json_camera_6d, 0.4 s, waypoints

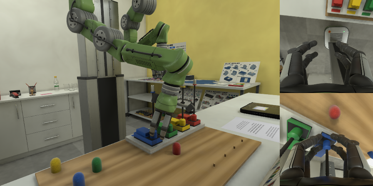R 68 142 584, -21 95 24, -32 16 -93, 21, tips 18 -18 146, 18 18 146, -18 20 147, -18 -19 146. L 127 -95 928, 3 99 17, -72 14 -68, 49, tips 18 33 147, 18 -32 147, -18 -32 147, -18 32 147. Base. Camera 1057, -3 -99 -17
{"right": {"position": [0.068, 0.142, 0.584], "rotation": [0.922, 0.278, -0.268, -0.321, 0.164, -0.933], "gripper": 0.021, "thumb": [0.018, -0.018, 0.146], "index": [0.018, 0.018, 0.146], "middle": [-0.018, 0.020, 0.147], "ring": [-0.018, -0.019, 0.146]}, "left": {"position": [0.127, -0.095, 0.928], "rotation": [0.695, 0.096, -0.712, -0.718, 0.140, -0.682], "gripper": 0.049, "thumb": [0.018, 0.033, 0.147], "index": [0.018, -0.032, 0.147], "middle": [-0.018, -0.032, 0.147], "ring": [-0.018, 0.032, 0.147]}, "base": [0.000, 0.000, 0.000]}

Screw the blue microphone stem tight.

{"right": {"position": [0.068, 0.142, 0.584], "rotation": [0.925, 0.275, -0.262, -0.313, 0.164, -0.935], "gripper": 0.010, "thumb": [0.018, -0.014, 0.146], "index": [0.018, 0.012, 0.146], "middle": [-0.018, 0.021, 0.146], "ring": [-0.018, -0.020, 0.146]}, "left": {"position": [0.127, -0.095, 0.928], "rotation": [0.695, 0.096, -0.712, -0.718, 0.139, -0.682], "gripper": 0.050, "thumb": [0.018, 0.033, 0.147], "index": [0.018, -0.033, 0.147], "middle": [-0.018, -0.033, 0.147], "ring": [-0.018, 0.033, 0.147]}, "base": [0.000, 0.000, 0.000]}
